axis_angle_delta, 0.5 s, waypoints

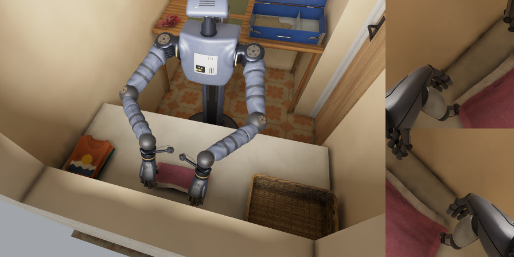R 681 -110 75, -11 -2 -99, 98 15 -11, 43, tips 15 18 124, 21 76 126, 4 76 126, -13 76 122, -28 78 109. L 702 96 70, -9 1 -100, -98 15 9, 43, tips 15 -18 124, 21 -76 125, 4 -76 125, -13 -76 122, -28 -78 109. Base. Camera 1022 234 1110, -53 -20 -82, -27 96 -6

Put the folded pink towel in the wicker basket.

right position: 0.6 1.1 -2.1; rotation: -0.01 0.14 0.99 4.8; gripper: 4.5; thumb: 0.0 -0.1 0.0; index: 0.0 0.1 0.0; middle: 0.0 0.1 0.0; ring: 0.0 -0.1 0.0; little: 0.0 0.1 0.0
left position: -1.6 -1.1 -1.4; rotation: 0.03 0.35 -0.94 5.5; gripper: 4.5; thumb: 0.0 0.1 0.0; index: 0.0 0.0 0.0; middle: 0.0 -0.1 0.0; ring: 0.0 -0.1 0.0; little: 0.0 -0.1 0.0
base: -0.1 0.0 0.0
